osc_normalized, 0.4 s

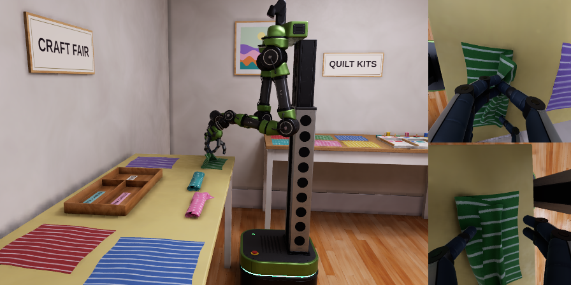R 402 -36 847, -31 0 -95, -95 11 30, 80, tips 0 -49 146, 12 48 147, -12 48 147. L 426 117 895, 21 1 -98, 97 -10 21, 0, tips 0 6 146, 12 -6 147, -12 -6 147. Base. Camera 250 2167 1326, 8 -98 -18, -100 -8 1

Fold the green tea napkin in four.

[-0.028, 0.019, -0.073, 0.000, 0.000, 0.000, -0.26, 0.000, 0.000, 0.000, 0.000, 0.000, 0.000, 0.000, 0.000, 0.000, 0.000, 0.000, 0.000, 0.000, 0.000, 0.000, 0.99, 0.000, 0.000, 0.000, 0.000, 0.000, 0.000, 0.000, 0.000, 0.000, 0.000, 0.000, 0.000]
